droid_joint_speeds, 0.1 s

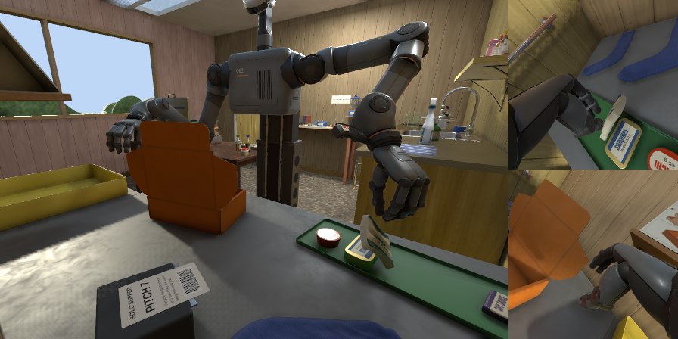R joints -1 21 -4 122 46 -54 -21, 570 -183 192, 41 29 -87, 71 50 50, 60, tips 17 9 123, 27 85 124, 6 86 125, -16 85 121. L joints -10 103 -30 115 33 -45 108, 467 531 129, 4 -2 -100, -66 -75 -1, 7, tips 16 -24 123, 24 -48 123, 6 -45 124, -13 -48 121. Torso joints 721. Base. Camera 966 524 339, -82 -51 -27, -53 85 1

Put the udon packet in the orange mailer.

[0.00, 0.00, 0.00, 0.00, 0.01, 0.00, 0.00, 0.37, 0.000, 0.000, 0.000, 0.000, 0.000, 0.000, 0.000, 0.000, 0.000, 0.000, 0.000, 0.000, 0.08, -0.21, -0.01, 0.49, -0.35, -0.41, 0.01, 1.00, -0.002, -0.013, -0.008, -0.005, 0.024, -0.006, 0.000, 0.000, 0.000, 0.000, 0.000, 0.000, 0.000, 0.000, 0.000, 0.00]
